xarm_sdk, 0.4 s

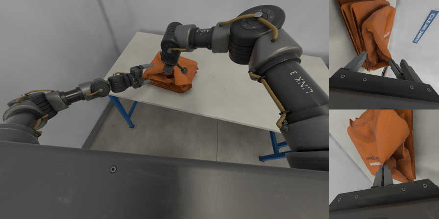R 687 18 168, 60 0 -80, -75 34 -56, 3. L 641 144 150, 73 -61 -31, 23 -20 95, 95. Base. Head 5 60. Camera 117 6 643, 50 4 -87, 9 -100 0
right.set_servo_cartesian([687.3, 17.9, 168.2, -145.0, 11.8, -106.4])
right.set_gripper_position(24)
left.set_servo_cartesian([640.6, 143.6, 150.1, 108.1, -0.2, 49.7])
left.set_gripper_position(734)
base.move(0.0, 0.0, 0.0)
head.move(5.0, 59.9)

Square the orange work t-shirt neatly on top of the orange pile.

right.set_servo_cartesian([695.1, 17.1, 159.3, -144.9, 11.8, -106.4])
right.set_gripper_position(1)
left.set_servo_cartesian([640.6, 143.6, 150.1, 108.0, -0.2, 49.7])
